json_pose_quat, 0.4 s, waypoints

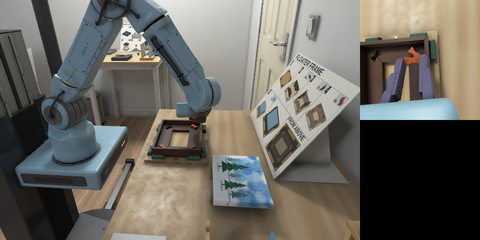R 500 74 881, -8 70 -71, 99 12 1, 23. Camera 525 -696 1249, -11 89 -44, 99 11 -3
{"arm": {"position": [0.500, 0.074, 0.881], "rotation": [0.282, -0.613, -0.692, -0.256], "gripper": 0.023}}

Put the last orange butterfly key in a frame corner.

{"arm": {"position": [0.416, 0.094, 0.870], "rotation": [0.346, -0.392, -0.837, -0.163], "gripper": 0.000}}
